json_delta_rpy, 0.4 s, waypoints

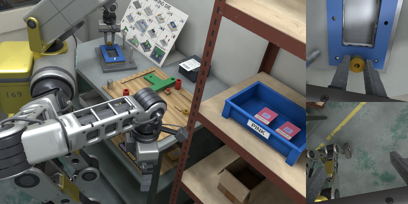R 275 -376 316, 0 0 -100, 0 -100 0, 110. L 262 653 69, 0 0 -100, -100 -1 0, 24. Base. Camera 153 -895 985, 19 74 -65, 98 -16 10

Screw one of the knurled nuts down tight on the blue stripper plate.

{"right": {"position": {"x": 0.2, "y": 0.7, "z": 0.1}, "rotation": {"roll": -0.1, "pitch": 0.0, "yaw": 0.0}}, "left": {"position": {"x": 0.0, "y": -0.1, "z": -2.0}, "rotation": {"roll": 0.4, "pitch": 0.2, "yaw": -46.9}, "grip": 0.00}}
